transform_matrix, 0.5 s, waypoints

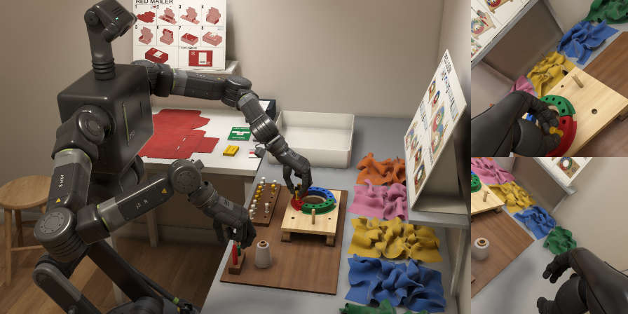R 457 -351 210, 0 0 -100, 98 18 0, 30, tips 15 24 124, 23 69 126, 6 69 125, -10 40 66, -21 39 59. L 551 77 111, 2 1 -100, -99 13 -2, 6, tips 16 -35 125, 24 -57 125, 7 -55 124, -10 -43 56, -22 -42 51. Base. Camera 767 -1459 1039, -23 86 -46, 97 23 -5
right matrix: -0.183 0.983 0.001 0.457 0.983 0.183 -0.002 -0.351 -0.002 0.000 -1.000 0.210; gripper: 0.030; thumb: 0.015 0.024 0.124; index: 0.023 0.069 0.126; middle: 0.006 0.069 0.125; ring: -0.010 0.040 0.066; little: -0.021 0.039 0.059
left matrix: -0.132 -0.991 0.021 0.551 -0.991 0.132 0.013 0.077 -0.016 -0.019 -1.000 0.111; gripper: 0.006; thumb: 0.016 -0.035 0.125; index: 0.024 -0.057 0.125; middle: 0.007 -0.055 0.124; ring: -0.010 -0.043 0.056; little: -0.022 -0.042 0.051
base: 0.000 0.000 0.000

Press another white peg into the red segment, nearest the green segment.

right matrix: -0.183 0.983 0.001 0.456 0.983 0.183 -0.002 -0.351 -0.002 0.000 -1.000 0.210; gripper: 0.029; little: -0.022 0.039 0.059
left matrix: -0.133 -0.991 0.020 0.550 -0.991 0.133 0.013 0.077 -0.016 -0.018 -1.000 0.122; gripper: 0.021; thumb: 0.015 -0.029 0.124; index: 0.023 -0.064 0.126; middle: 0.007 -0.065 0.126; ring: -0.010 -0.041 0.063; little: -0.021 -0.039 0.057
